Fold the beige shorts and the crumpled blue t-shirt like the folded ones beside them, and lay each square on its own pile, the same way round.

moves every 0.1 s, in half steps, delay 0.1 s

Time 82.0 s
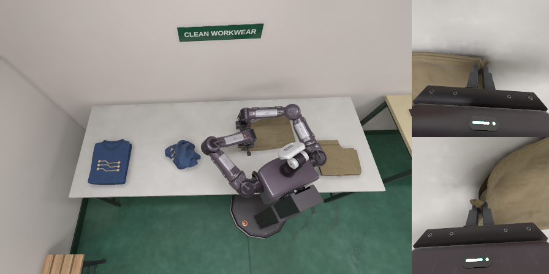C564 R553877443503600491600497502008e617783425 L553876409500599512400500498008e493778371

R520438499 L518444497e514468493
R523438498 L523442498e515472495
R527440499e526462491 L525442498e517474499
R531440500e527452484 L528442498e521472500
R534442497e528456482 L535442499
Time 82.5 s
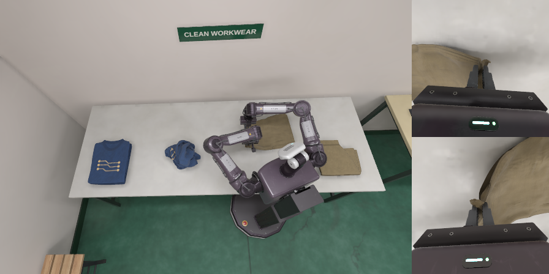C564 R560860443501600491600500502008e627772425 L559860409500599512400500498008e496770368

R534444497e530466486 L535444499
R530456499e523476491 L530454499
R520472499500500500500e513480490 L523470498
R510488498e504488493 L510486498
L503494497
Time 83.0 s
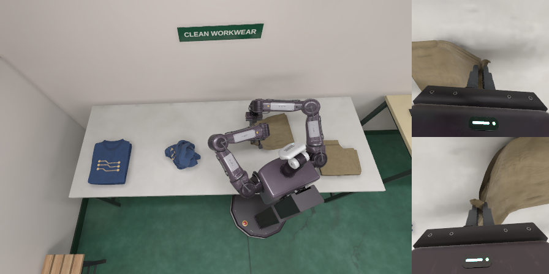C564 R567848443501600491600500502008e635763421 L567848409500599512400500498008e502763369

hold
hold
L500500497
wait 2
L498500496
hold
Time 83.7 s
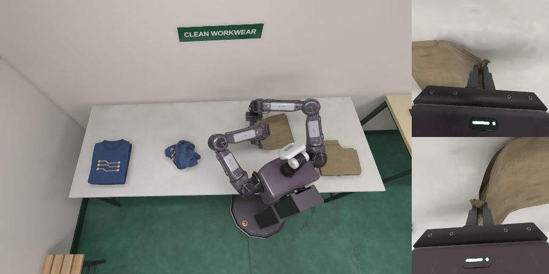C564 R567848443501600491600499502008e635762420 L567848409500599512400500498008e502763368

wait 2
R501496498
R501488498e497494500 L501490498e502494501
R501480498e497484500 L501480498e502484501
R500470497e496474502 L501470496e500474503
R500462497e496466502 L501464496e500466503
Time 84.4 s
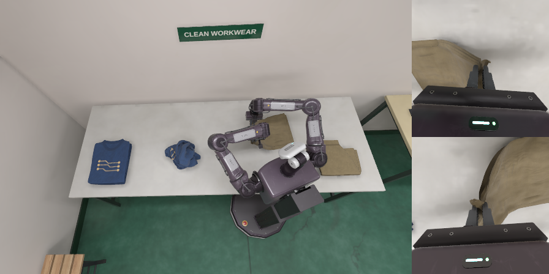C564 R567846443501600491600500502008e635760420 L567846409500599512400500498008e502761368

R500456497e496460499 L500456497e500460500
R501450498e495458496 L500450497e500458497
R501450498e496460499 L500450497e500460500
R500454497e494460500 L500454497e500460503
R498458499e494460500 L500458497e500460503
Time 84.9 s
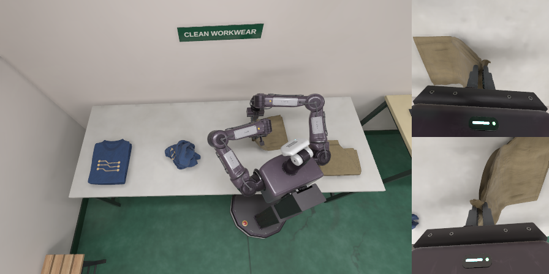C564 R567834443501600491600499502008e635748420 L567834409500599512400500498008e502750368

R501458498e496462502 L500460497e502460501
R501456498e497462500 L501458496e502460501
R500458497e496462502 L501460496e500462503
R500458497e494460500 L501458496e500462503
R501456498e496460499 L500456497e502460501
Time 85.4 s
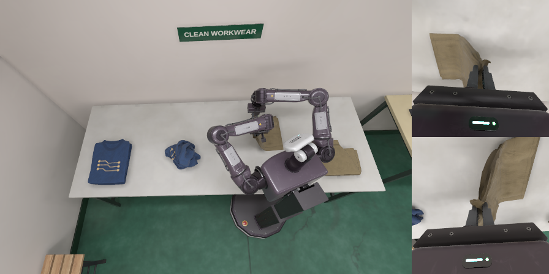C564 R567822443501600491600500502008e635737420 L567822409500599512400500498008e502738368

R501458498e497462500 L500458497e502462501
R500458497e496462502 L500458497e500462503
R500456497e494460500 L503456497e500460503
R501456498e494460500 L503456497e502460501
R501460498e496462502 L500460497e502462501
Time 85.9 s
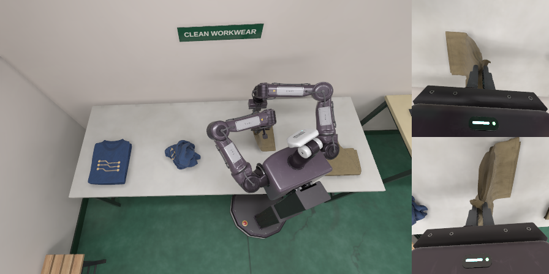C564 R567810443501600491600500502008e635725420 L567810409500599512400500498008e502726368

R500456497e496462502 L500458497e500462500
R500456497e494462500 L500458497e500462500
R501460498e494462500 L501460496e500462503
R503460497e496462502 L501460496e500462503
R501458496e496462502 L501458496e500462503
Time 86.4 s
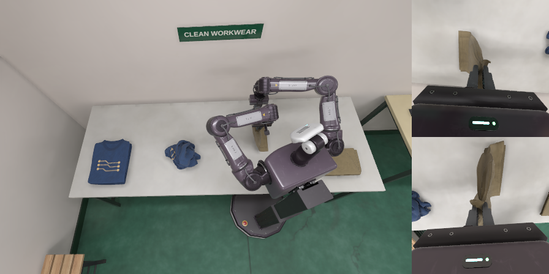C564 R567799443501600491600500502008e635714420 L567799409500599512400500498008e502715368

R500456497e494460500 L500458497e502460501
R500456497e494460500 L500458497e502460501
R501462498e496462502 L501462496e500464503
R501470498e495468503 L501472496e500468506
R500480497e495480503 L501482498e500478506
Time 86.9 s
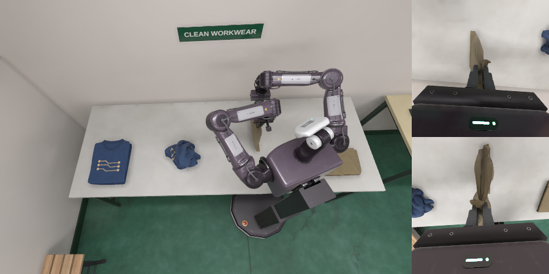C564 R567788443501600491600500502008e635702420 L567788409500599512400500498008e502704368

R500490497e496492502 L501490498
hold
hold
R503496497
hold
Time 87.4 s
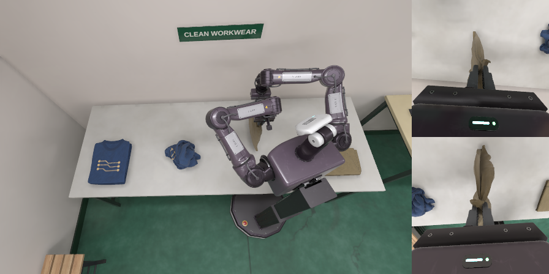C564 R567786443501600491600500502008e635700420 L567786409500599512400500498008e502701369

hold
hold
hold
R501490498502502501500 L500490497
R503482500500504503500 L500482497499502502500e509480489
R506472500500504503500 L501474498500504503500e516466482
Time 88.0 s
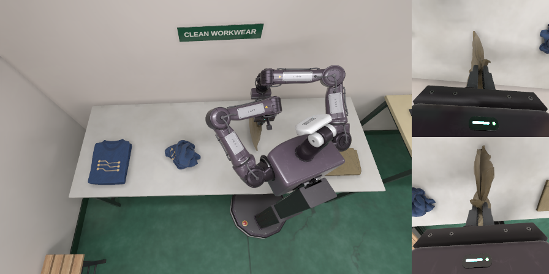C564 R567785443500600491600500501008e636699420 L566785409500599512400500498008e502700368

R508464499500506503500 L502466501500506503500e514472483
R509460502502508504500e509480487 L502460501500508503500e512478486
R509458505502510504500e508472481 L500458503500510506500e517470483
R509460505502510504500e510478485 L498462506500510506500e524464478
R509466505502512504500 L498466509500512506500e521472481
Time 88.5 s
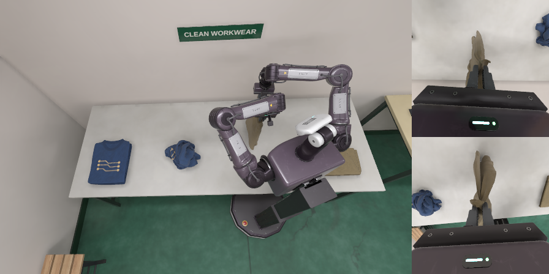C564 R569775445496600492600504494008e640694417 L566775411497599512400496506008e506692363

R508474509502516504500 L497474510502518504500e512484489
R506480511502522504500 L492482512500520503500
R505486510500524503500 L485486514500522503500
R505488510500522503500 L481488516500524503500
R502488510502522501500 L479488516502524501500
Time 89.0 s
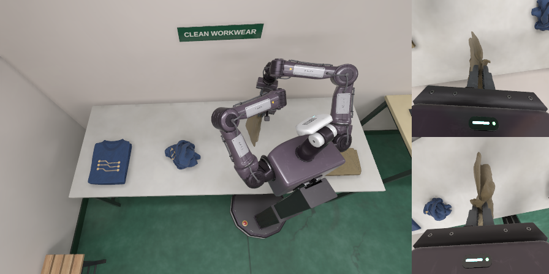C564 R571770448491599493597507476008e644693416 L564770415496599513403493524008e509687359

R503488508502524501500e498494496 L476488516502522501500
R503490508502524501500e499490492 L473490516502522504500
R503490508503522503500e501496496 L472492518502524504500
R505492507503522503500e504502501 L474492518502524501500
R505494507500522503500 L476494519502522501500
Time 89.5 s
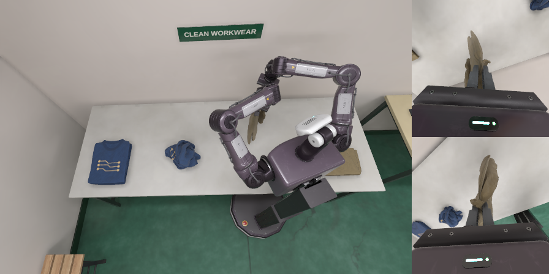C564 R572767451488599497589509456008e646692415 L557767421497599515411491544008e507686357

R505496504500524503500 L479496519500522503500
R504498501502524501500 L480498517500522503500
R504496498502522501500 L483498517503524503500
R503496497503522503500 L484498515503524503500
R503496497504524501500 L484498515502522501500
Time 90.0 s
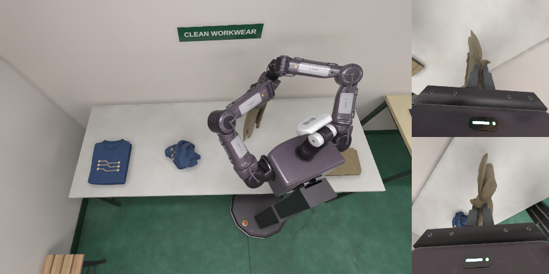C564 R573767453486599500577511437008e650694416 L551767427499599517423488563008e505686356

R503498497503524503500 L484498515502522501500
R503498497503522503500 L486498517503524503500
R504498498502522501500 L486498517503524503500
R504496498502522501500 L486496517503522503500
R504498495502522501500 L487498515502522501500
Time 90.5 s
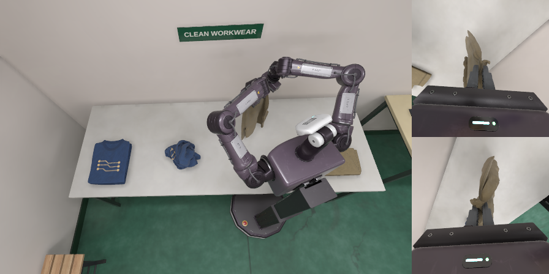C564 R573767453485599506561514422008e653695417 L547767432501598519439486578008e505687356

R502498494503522500500e498490493 L487498515502522501500
R502498494503522500500e495482488 L490498515503522503500
R502496494503520503500 L490498512503520503500
R502498494502516501500 L491498511503516500500
R503498497502514501500 L495498509502514501500
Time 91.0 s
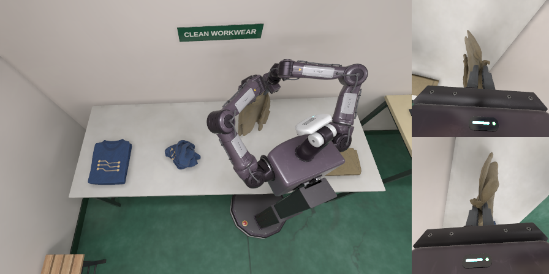C564 R574767452485598511544517412008e654693416 L544767437503598520455483588008e505687356

R503498497502512501500 L495500506502512501500
R502498494500510500500 L496498505502510501500
R501498496501506498500 L496498502500506500500
L498498499500504500500
R501496496502502501500
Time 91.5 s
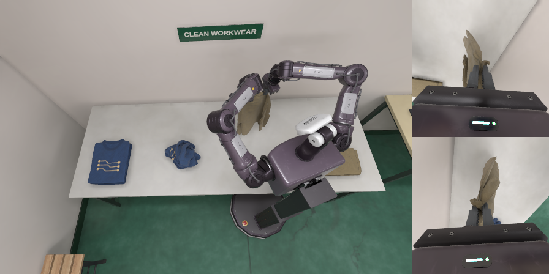C564 R574767452486598513537517409008e654693416 L543767440505598520463483591008e505687357

hold
R501498496500500500500
hold
R501498498
hold
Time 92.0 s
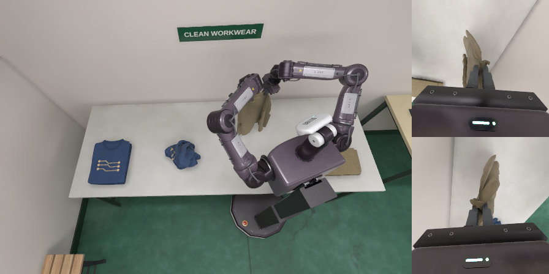C564 R574767452485598513536518408008e655694416 L543767440505598521464483591008e505687357

L500496494
hold
hold
hold
hold
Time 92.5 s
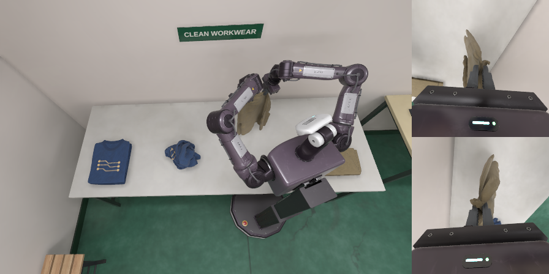C564 R574767452485598513536518408008e655694416 L543767439505598521464483591008e505687357

hold
hold
hold
hold
hold
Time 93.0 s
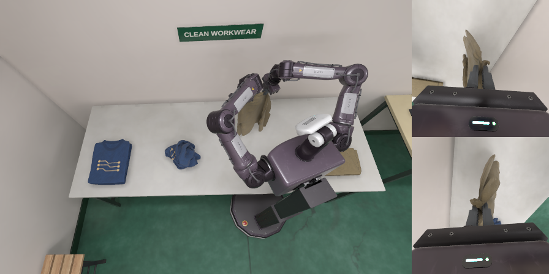C564 R574767452485598513536518408008e655694416 L543767439505598521463483591008e505687357

hold
hold
hold
hold
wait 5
B496501497
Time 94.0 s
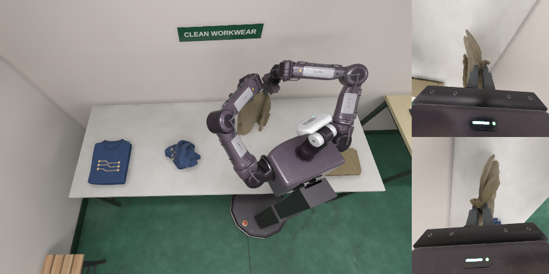C564 R574767452485598513536518408008e655694416 L543767439505598521464483591008e505687357

B487502491
B476505483
B465507475
B455510468
B448511463
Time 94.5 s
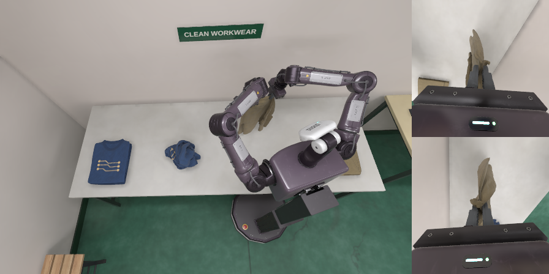C564 R584767442486598514530517406008e661693403 L552767431506598520469483594008e508687351

B443513459
B440514457
B438514456
B440513456
B443513458
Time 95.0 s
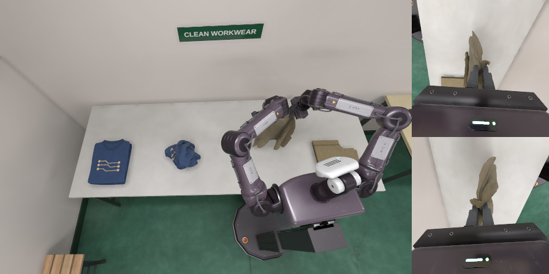C564 R608767408489598516515518403008e677693360 L574767403509598519485483597008e518687333

B448512462
B454510467
B463508474
B474505481
B485503489
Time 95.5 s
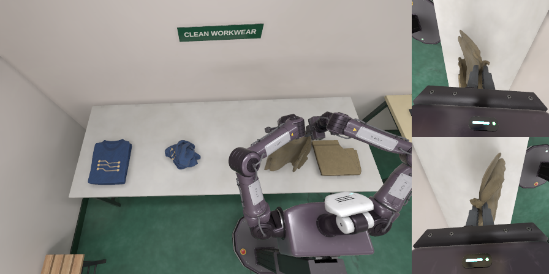C564 R622766379491598518502518402008e684694321 L588766378512598518498482598008e524687316

hold
hold
hold
hold
hold
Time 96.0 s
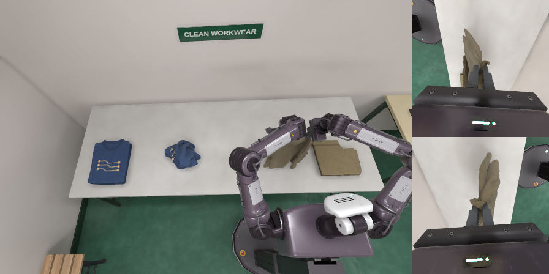C564 R623768379491598517501517401008e685694315 L589767379512598517499483599008e524687314

hold
hold
hold
hold
hold
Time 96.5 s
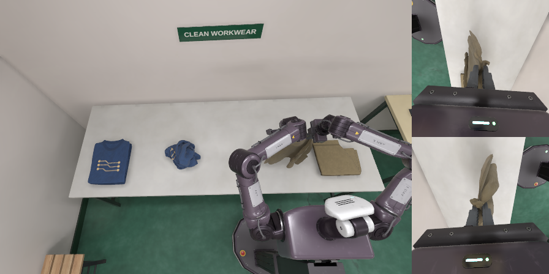C564 R623767377491598518501518402008e685693315 L589767377512598518499482598008e524687313

hold
hold
R497496485 L497496485
R495496478 L494496479
R494498474 L492498475
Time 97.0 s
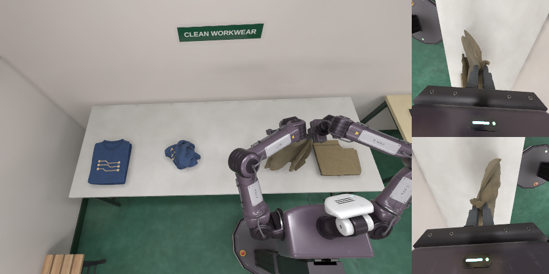C564 R623767376491598517501518402008e686694315 L589767376512598518499483598008e523687313

R492498469497500500500 L492500469497500500500
R489498464e497490492 L490500462
R488498458497500500500e495480485 L487498457497502500500
R488498450496500499500e498486487 L485498450496502502500
R484498444e501496493 L483500446494500500500
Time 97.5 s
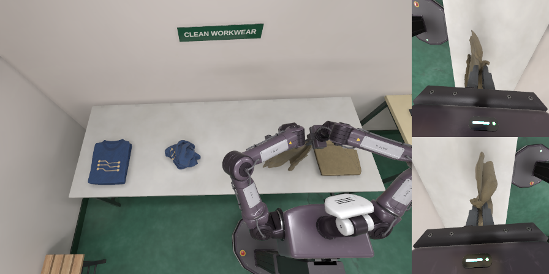C564 R620767367491598515501515401008e687691312 L586767367512598516499484599008e518687310

R483500443497502500500e501498496 L483502443
R480500443494502500500 L481500442494502500500
R480502443494500500500 L479502442494502500500
R480504443494500500500 L477504444494502500500
R479502445494500500500 L479504445494502500500e473504479
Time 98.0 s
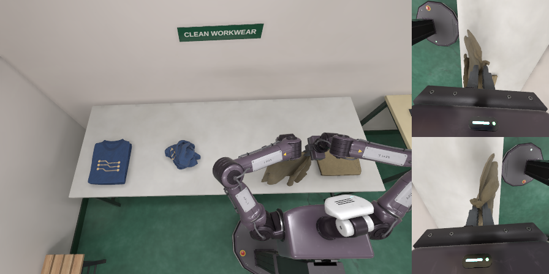C564 R615768352491599511501512401008e688690310 L581768351512599512499488599008e509687305

R479504445494500500500 L480506446494500500500e474504481
R477516444490500499500 L479516445489500501500e474510488
R478528446487500500500 L476528445486500501500
R482538466487500500500 L480538465489502501500
R486542485490500499500 L485544487492502501500
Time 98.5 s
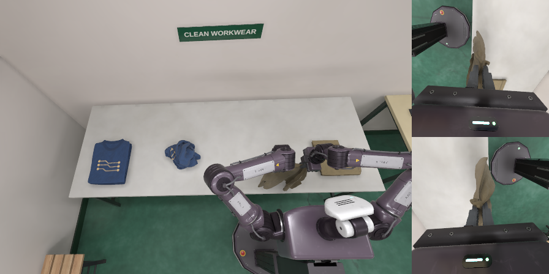C564 R609773337491600503501503400008e687691312 L575773337512599503499497600008e500690300

R490546505e481514526 L489546506494500500500
R494548519e480514523 L494548519
R496548529e482524530 L495550527
R497550534e483532535 L494550532
R497552537 L496550536
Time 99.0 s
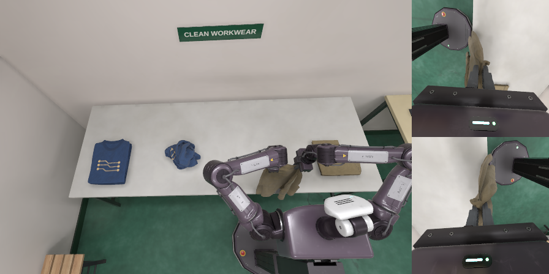C564 R606787342491600500501500400008e682696319 L572787342512599500499500600008e500695306

R496552539 L496550539
R499550538 L499550538
R501548535 L500548534e522518532
R502546531 L501546533e518524531
R501544530 L500546531e510540535
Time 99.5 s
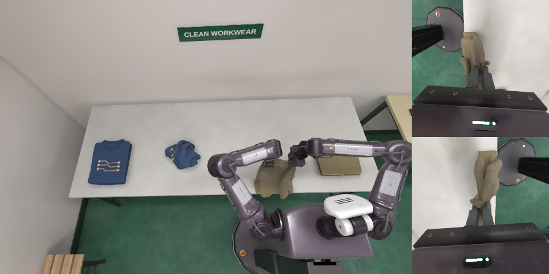C564 R605802353491600500501500400008e677704327 L571801353512599500499500600008e504701315

R501546533 L501546530e510542535
R501546533 L501546533e518532531
R501546533 L500546534e521532531
R503546534 L501546535e514544530
R501544535 L501546535e515544529
